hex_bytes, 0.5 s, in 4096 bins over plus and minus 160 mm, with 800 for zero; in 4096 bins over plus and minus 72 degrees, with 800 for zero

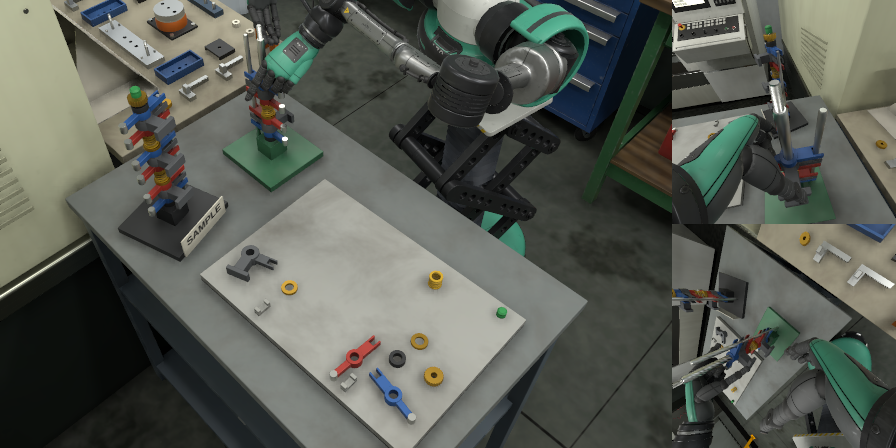R -140 832 1262, 51 17 -84, -42 90 -8, 96, tips 15 -12 123, 21 106 124, 4 106 125, -13 107 122, -28 104 102. L -150 864 1085, -40 87 27, 58 1 82, 65, tips 15 7 125, 14 -103 125, 6 -43 73, -10 -40 63, -21 -39 55. Base. Camera 1079, -1 77 63, 100 1 0

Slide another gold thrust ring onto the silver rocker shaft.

8008008008008008000008008008008008008008008008008008008008008008007F48037548008008006867FA76D80980187381380080080080080381180C811838800800800
